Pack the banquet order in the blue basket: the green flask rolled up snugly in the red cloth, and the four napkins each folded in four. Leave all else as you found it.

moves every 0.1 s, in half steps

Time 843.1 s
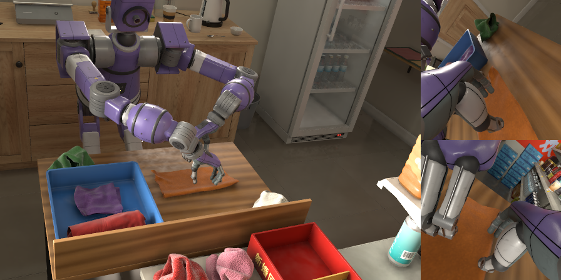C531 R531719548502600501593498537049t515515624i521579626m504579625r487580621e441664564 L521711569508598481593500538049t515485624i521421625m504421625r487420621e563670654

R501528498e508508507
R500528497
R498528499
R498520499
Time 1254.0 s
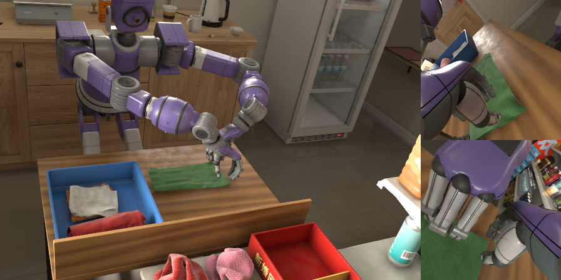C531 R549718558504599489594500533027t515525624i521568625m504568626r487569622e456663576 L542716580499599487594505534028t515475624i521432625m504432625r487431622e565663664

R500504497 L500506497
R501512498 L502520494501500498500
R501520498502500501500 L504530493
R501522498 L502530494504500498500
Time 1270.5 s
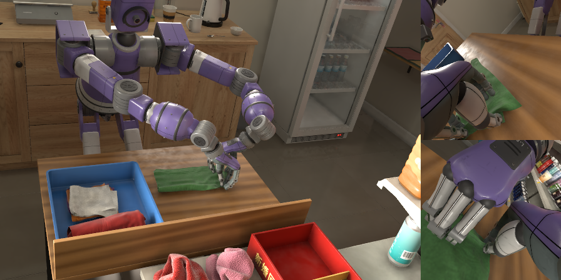C531 R550725554503599488598500521000t515540625i519553626m504549626r487547622e458667579 L546725575492599491599509507036t515479624i521427626m504428625r488427621e562669648

L500506500
L499504502500498500500
L497504503500494500500
L498502506502490501500
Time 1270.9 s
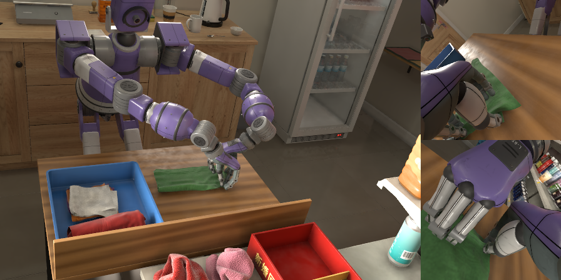C531 R550725554503599488598500521000t515540625i519553626m504549626r487547622e458667579 L546725575491599491599510509037t514479624i521427626m504428625r488427621e562670648

L498502509502488501500
L498502509502486501500
L498502509500486500500
L499502507500486500500t502499501
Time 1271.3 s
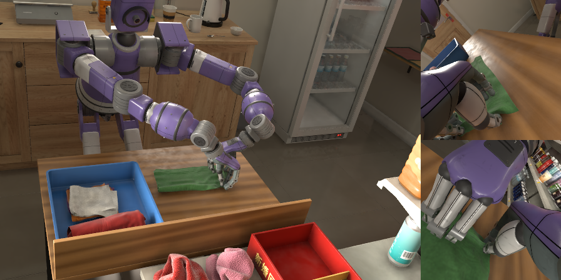C531 R550725554503599488598500521000t515540625i519553626m504549626r487547622e458667579 L546725577491599491598510518036t514479624i521427626m504428625r488427621e563669653

L498502506502486501500
L498502506502488501500
L498504506t503500500
L499504504500496500500
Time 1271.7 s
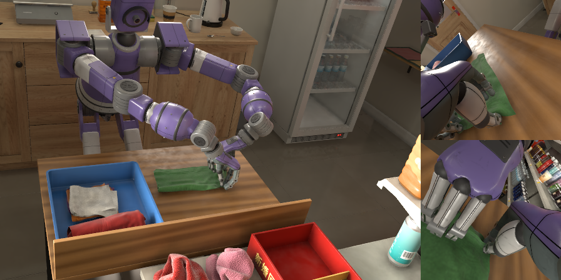C531 R550725554503599488598500521000t515540625i519553626m504549626r487547622e458667579 L545725578492599490596510525035t514478625i521427626m504428625r488427621e564669656

Lt503501500
Lt503501500
Lt503501500
L501504498505498497500
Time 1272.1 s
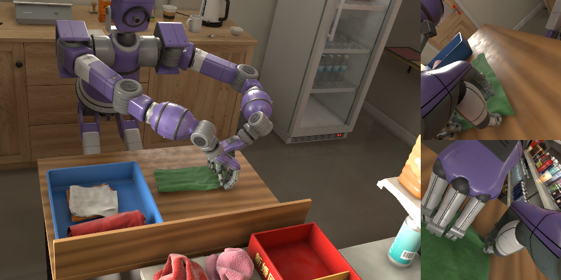C531 R550725554503599488598500521000t515540625i519553626m504549626r487547622e458667579 L545725578492599490596510526035t514478624i521427626m504428625r488427621e564669657

L500504497510494495500t503502500
L500504494512490492500t503502500
L498504496511490491500
L500504497507494495500
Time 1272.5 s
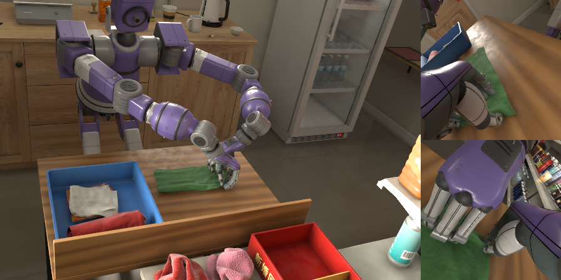C531 R550725554503599488598500521000t515540625i519553626m504549626r487547622e458667579 L545726577498600498595502532036t517478624i521428626m504428625r488427621e563668655

Lt501502501
hold
Lt500502501
Lt499502500
Lt498498500i500504500m500502500r500502500
L498502499t498495500i500506500m500504500r500505500
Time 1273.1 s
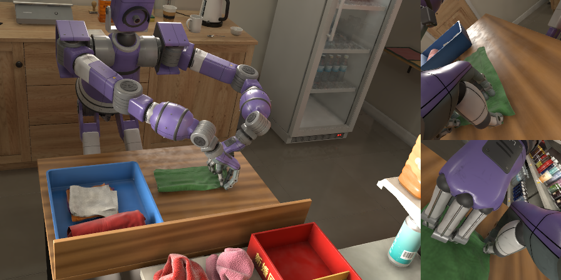C531 R550725554503599488598500521000t515540625i519553626m504549626r487547622e458667579 L545726577498600498594502533035t517478624i521428626m504428625r488427621e563668654

L496502499i500506500m500504500
L494504498497500500500t499495500i500506500m500504500r500505500
L494504498t500495500i500506500m500504501r500505500
L494504498496500502500t500494499i500506499m500504500e502494504
